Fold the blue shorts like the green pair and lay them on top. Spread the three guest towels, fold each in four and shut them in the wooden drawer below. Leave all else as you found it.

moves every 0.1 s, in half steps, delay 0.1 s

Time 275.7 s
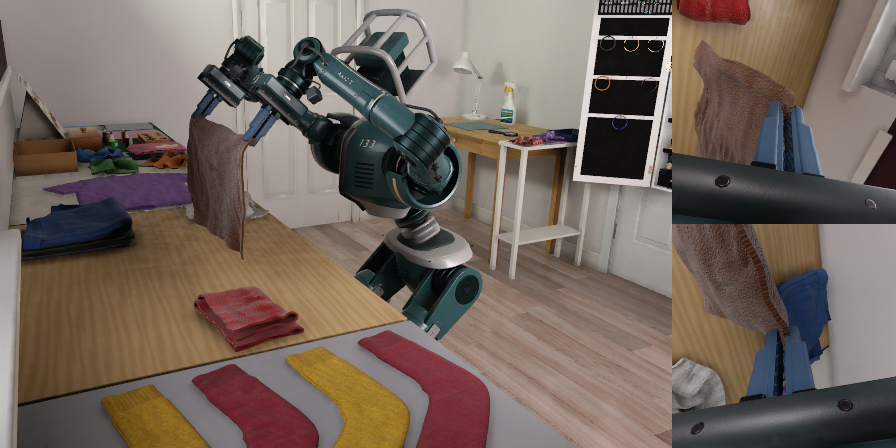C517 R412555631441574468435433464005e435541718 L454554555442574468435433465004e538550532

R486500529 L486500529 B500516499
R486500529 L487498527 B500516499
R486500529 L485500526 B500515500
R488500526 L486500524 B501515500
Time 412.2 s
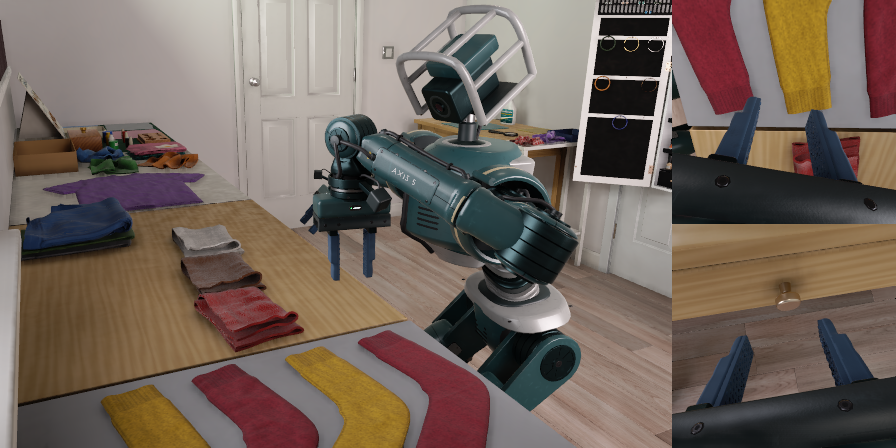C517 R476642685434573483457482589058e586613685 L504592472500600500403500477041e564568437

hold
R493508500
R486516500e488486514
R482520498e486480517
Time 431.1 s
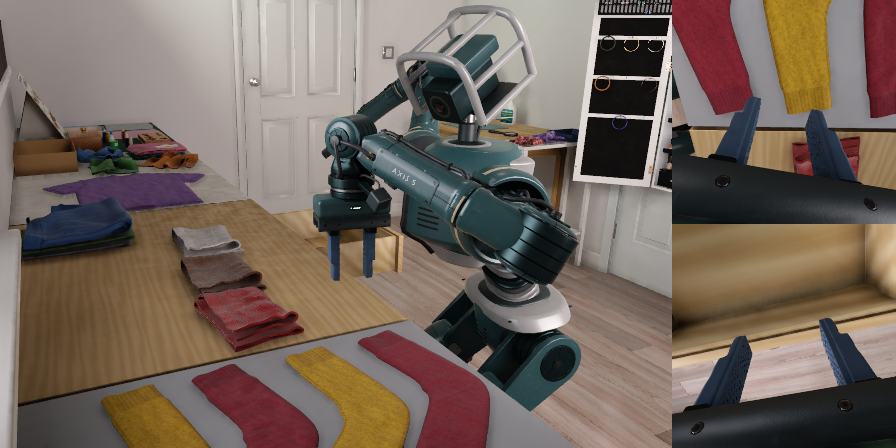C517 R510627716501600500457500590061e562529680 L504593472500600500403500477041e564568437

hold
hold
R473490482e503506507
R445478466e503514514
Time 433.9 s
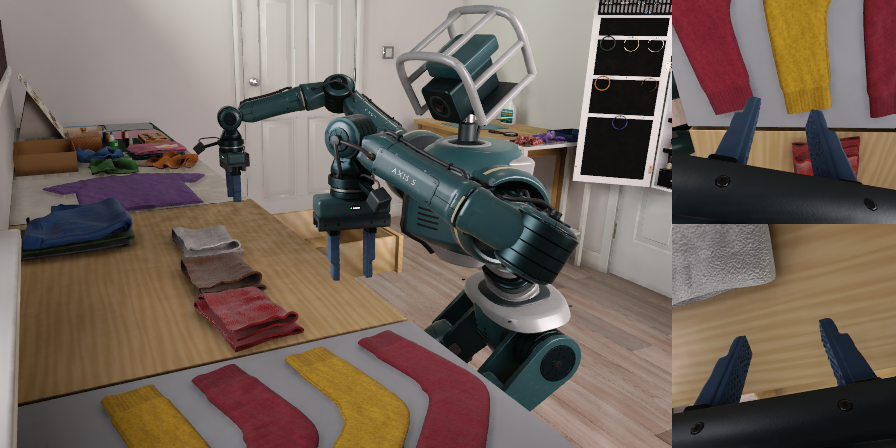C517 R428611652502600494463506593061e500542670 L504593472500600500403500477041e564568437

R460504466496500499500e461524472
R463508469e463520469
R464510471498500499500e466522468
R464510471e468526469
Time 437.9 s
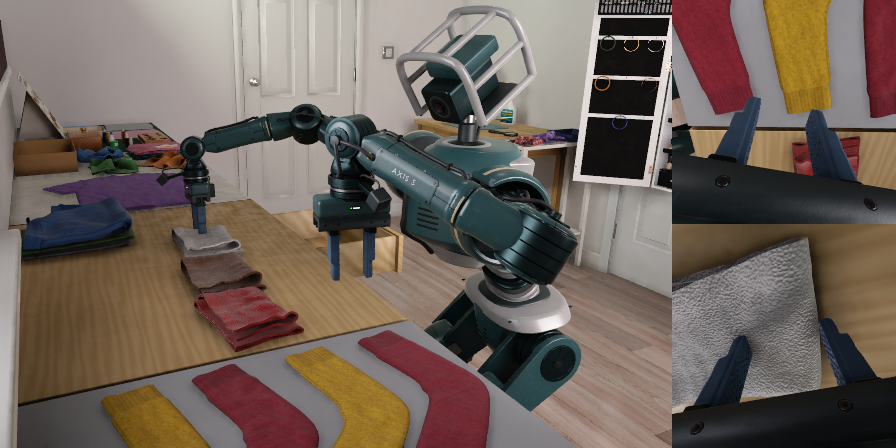C517 R408629637503599490461511592061e479560650 L504593472500600500403500477041e564568437

R501508498500500500497
R502506497498500499500
R502504497
hold
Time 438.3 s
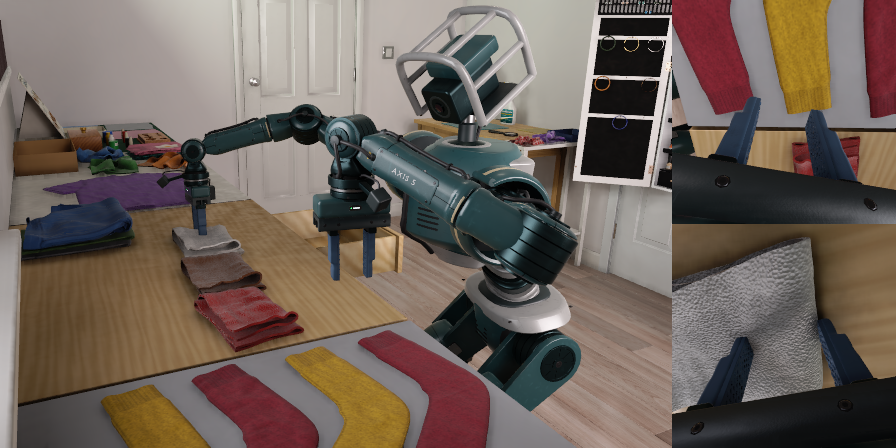C517 R408630637503599489461511592058e479560650 L504593472500600500403500477041e564568437

hold
hold
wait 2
R501500503e501492496 B500500501
R502500511500502500500 B500500504
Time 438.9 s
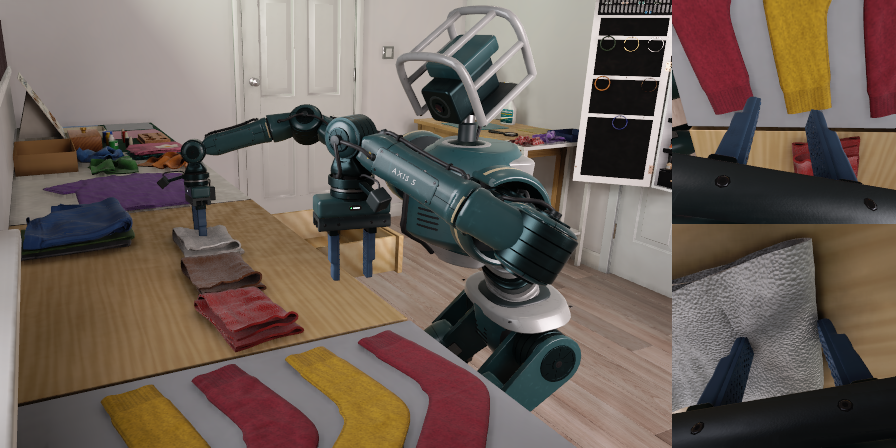C517 R408631637503599489461511592058e479560650 L504593472500600500403500477041e564568437

R505500518 B500500507
R510502525500504500500 B500500511
R514500533500506500500 B500500514
R517500540500508500500 B500500517
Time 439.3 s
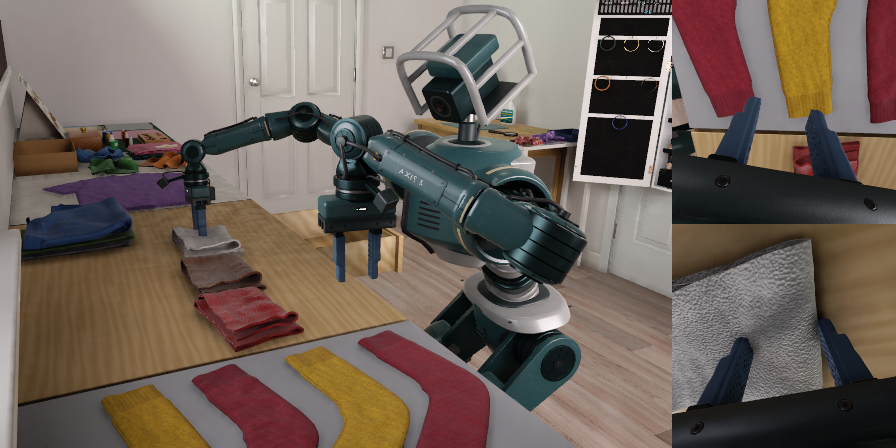C517 R408631637503599489461511592058e479559650 L507593471500600500403500475041e566568437

R517500543500508500500 B500500519
R520500546500508500500 B500500520
R520498549500508500500 B500500521
R519500548503508499500 B500500521
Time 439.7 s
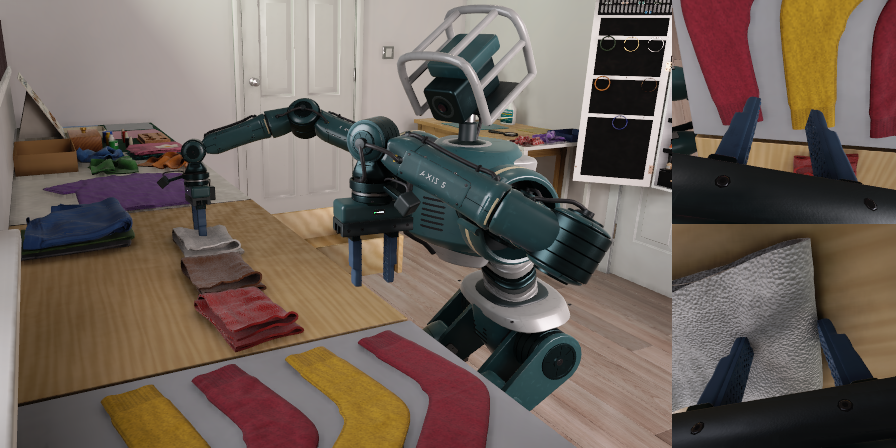C517 R408631637503599489462512592058e478557652 L513593467500600500405500469041e574568437

R518500545503508499500 B500500520
R517498540500506500500 B500500518
R515500536500506500500 B500500516
R512500529500506500500 B500500513
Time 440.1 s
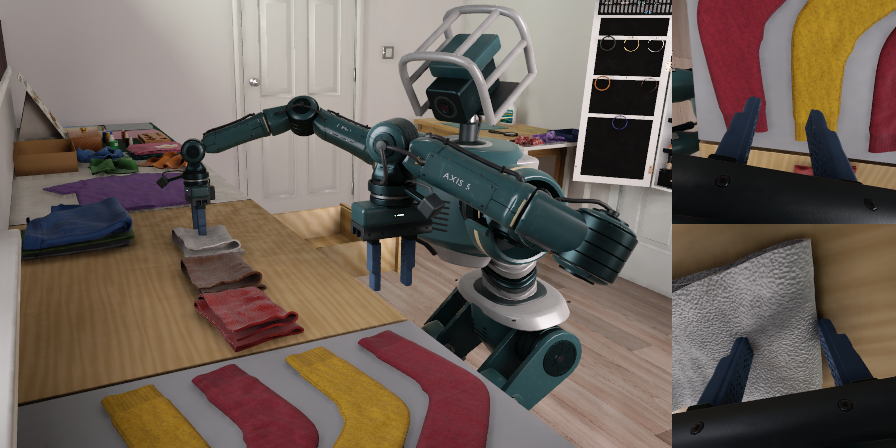C517 R408631637503599489461511591058e477555654 L519593463500600500407500464041e582568437

R507500522 B501500510
R506500513500502500500 B501500506
hold
hold
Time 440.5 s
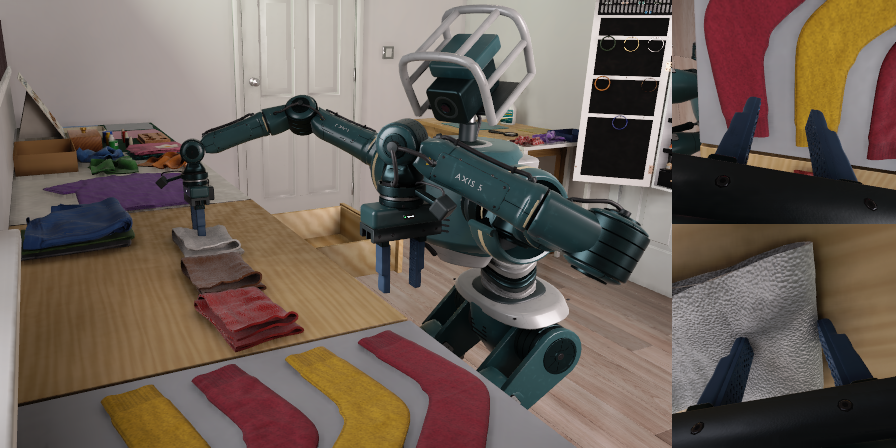C517 R408631636503599489461511591058e476555654 L522593462500600500408500461041e587568437

hold
hold
R493498503499500497504
R488498504499498497500
R491500503
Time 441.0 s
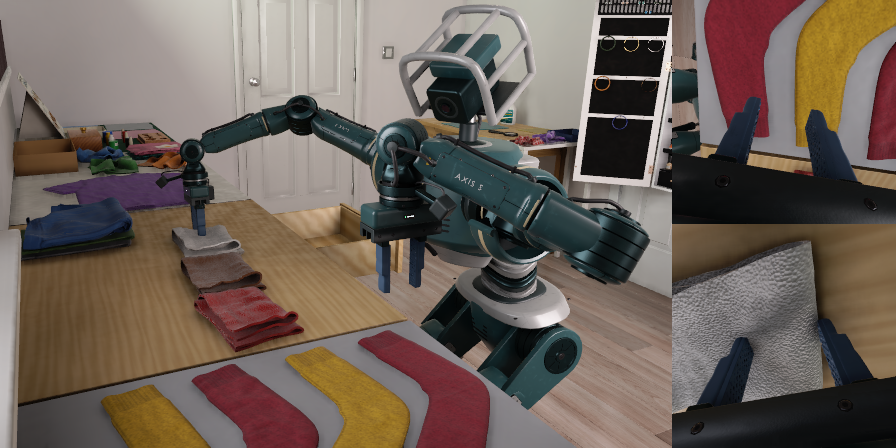C517 R407630636504599489461512591062e476555654 L522593462500600500408500461041e586568437

R497500501498500499500
hold
R500500500500500500500
hold
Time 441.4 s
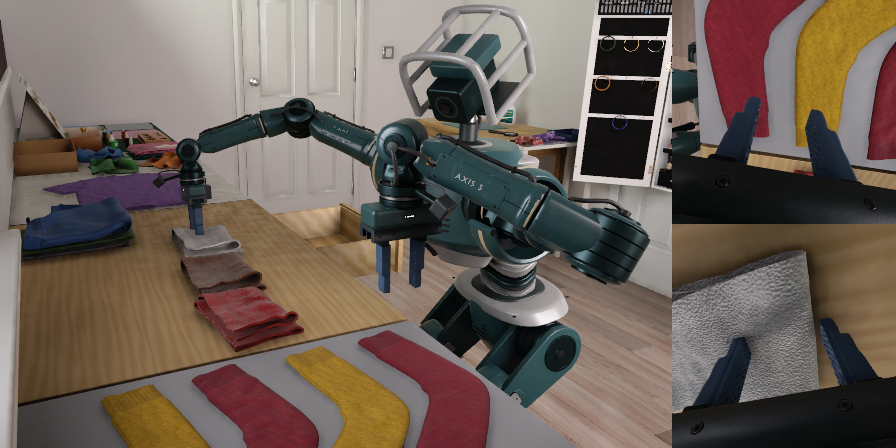C517 R406630637505599489461512591062e475556653 L522593462500600500408500461041e586567437

hold
R500502500
R500506500
R500508500
R500508500
R500508500
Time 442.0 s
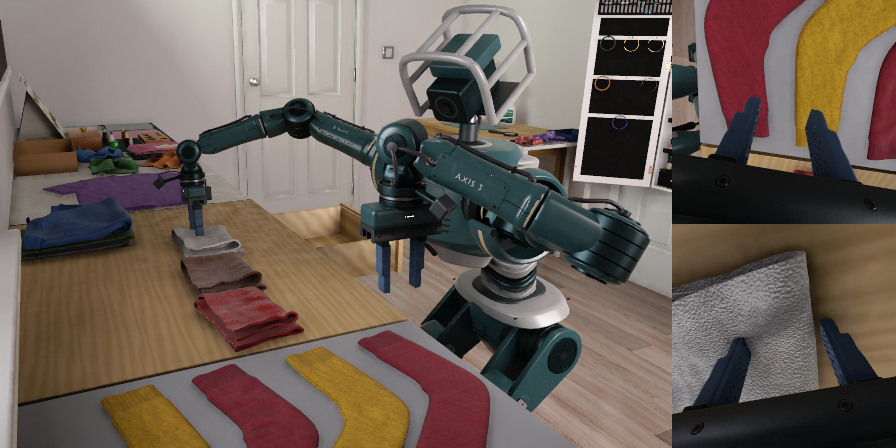C517 R406631637505599489461512591062e475557653 L522593462500600500408500461041e586568437

R500510500
R500510500
R500500500
hold
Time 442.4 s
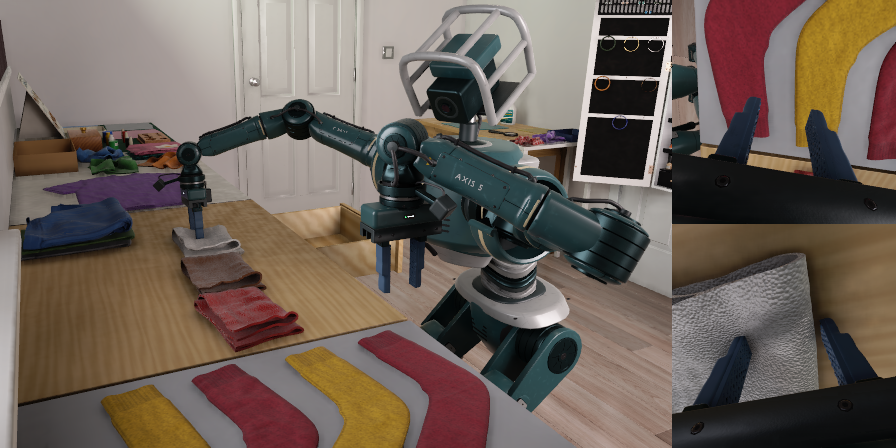C517 R406633637505599488461513591062e475557653 L522593462500600500408500461041e586567437

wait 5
R500504500
hold
R500506500502498501500
hold
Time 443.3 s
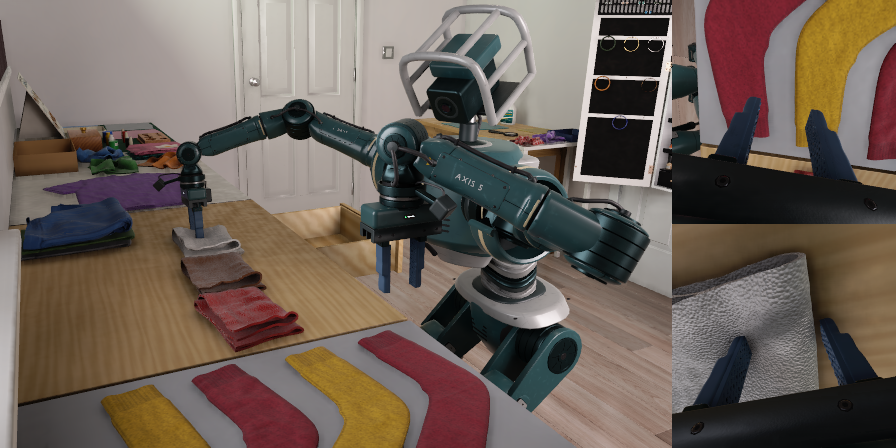C517 R406632637505599488461513591062e475557653 L522593462500600500408500461041e586568437

R500506500
hold
hold
R502506501503500499496
R501508498
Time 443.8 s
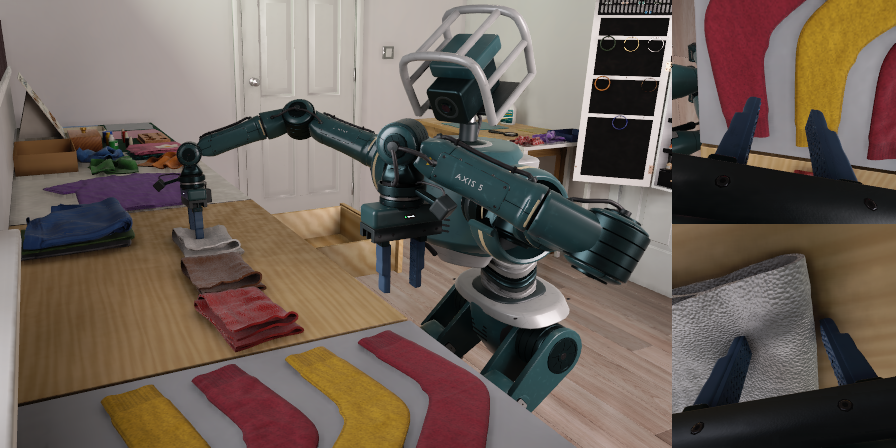C517 R406633637504599489460512591062e475557653 L522593462500600500408500461041e586567437

R502508497500500500493
R501508498
R500508500498502499495
R501508498
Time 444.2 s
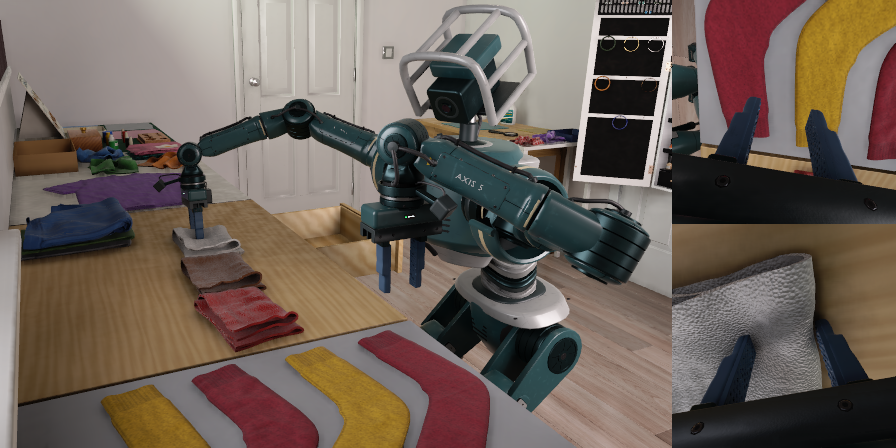C517 R406633636505599488460513591050e475557653 L522593462500600500408500461041e587567437

R501508498501500498496
R502508497500500500500
R501508498498500499495
R502508497
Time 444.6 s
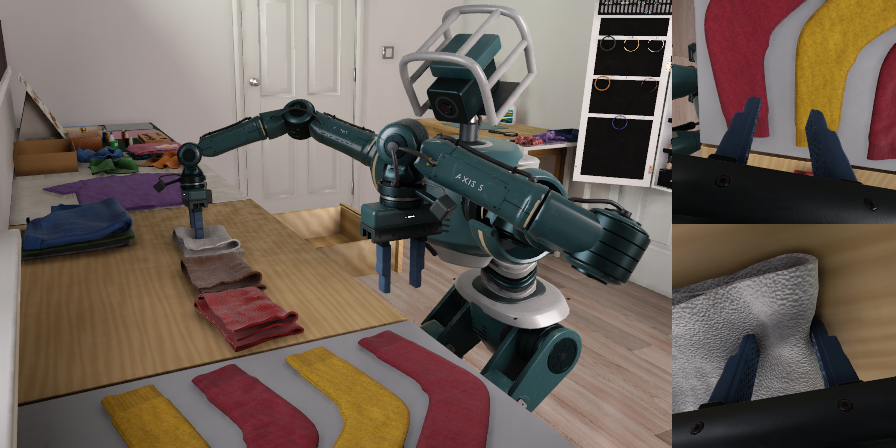C517 R407633635505599486460515591042e475557653 L522593462500600500408500461041e586568437

R501508498499500497495
R502506497498500499500
R501508498498500499496
R502508497497500498500
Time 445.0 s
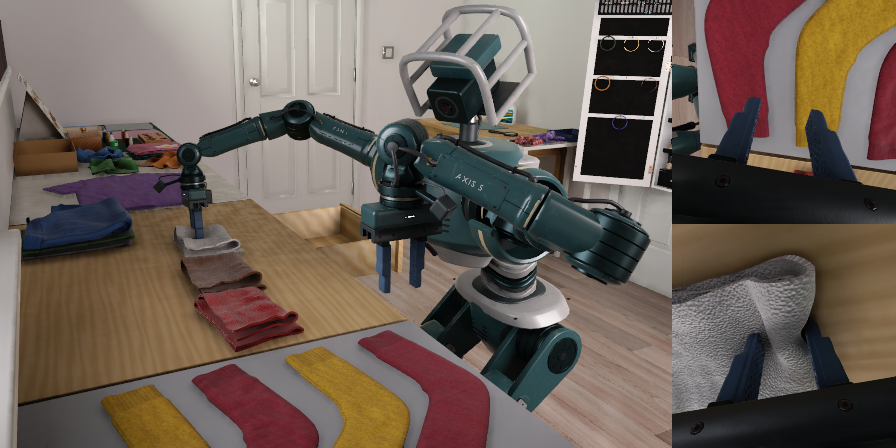C517 R407633634506599485460517590034e475558653 L522593462500600500408500461041e587568437

R501508498497500498495
R502508497497500498500
R502508497497500498494
R502508497495500497500
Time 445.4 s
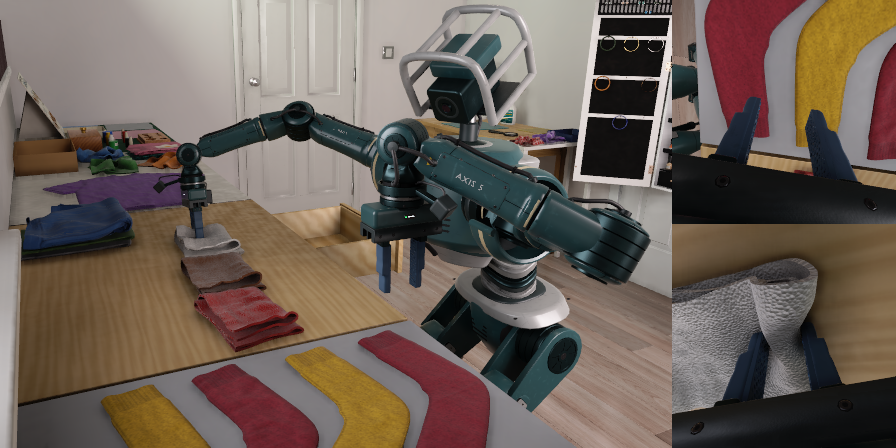C517 R408633633508598482460520590027e474559653 L522593462500600500408500461041e586568437

R502510497495502497494
R502508497497502498500
R502508497498500499493
R502508497
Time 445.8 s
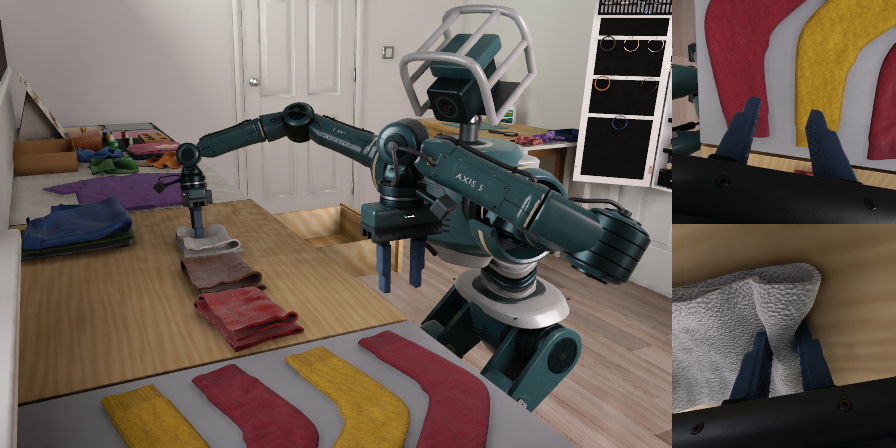C517 R408632632509597478461523589020e474559653 L522593462500600500408500461041e586567437

R502508497498500499492
R503508495
R502508497500500500492
R502506497
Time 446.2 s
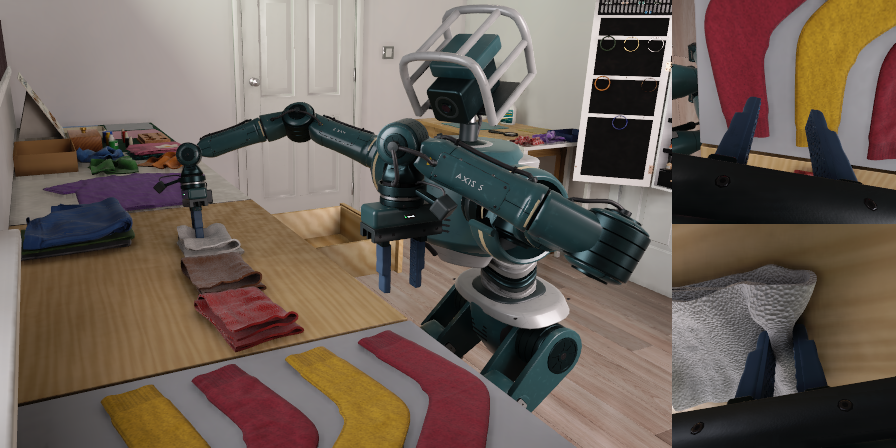C517 R408632631509597477461524589015e474559654 L522593462500600500408500461041e586568437

R503506495
hold
R502508497501500498493
R501508498
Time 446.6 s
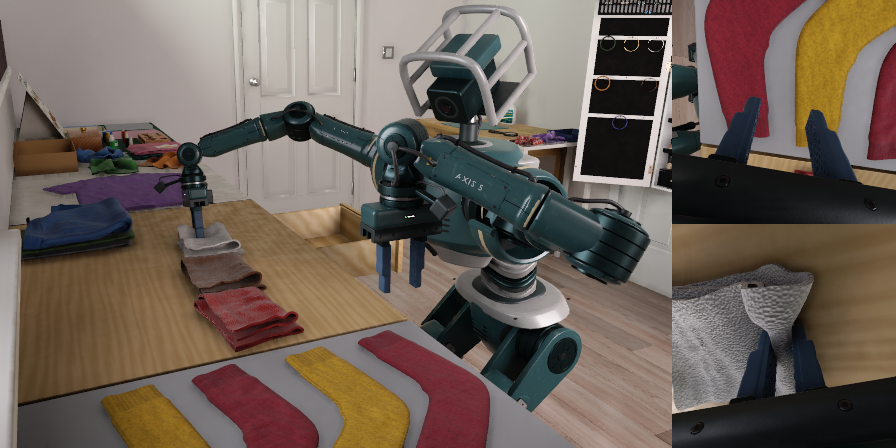C517 R409632631509597478461524589014e475559654 L522593462500600500408500461041e586568437

hold
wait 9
R501492498498500499500
R502482494
R503476492498500499500
